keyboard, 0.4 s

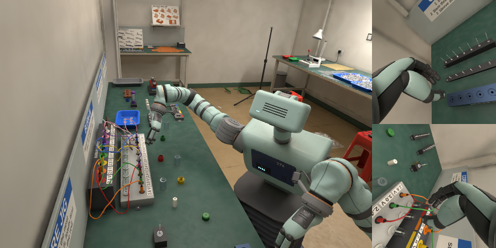R -127 523 884, -45 89 -9, 15 -3 -99, 27, tips 13 19 104, 20 58 105, 5 59 105. L 261 516 399, 0 100 0, 79 0 62, 22, tips 12 -22 105, 20 -56 106, 6 -56 105. Base. Camera 747, 2 45 89, 100 -5 0

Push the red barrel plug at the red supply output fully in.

R> a27 r16 s28 e2 L> r5
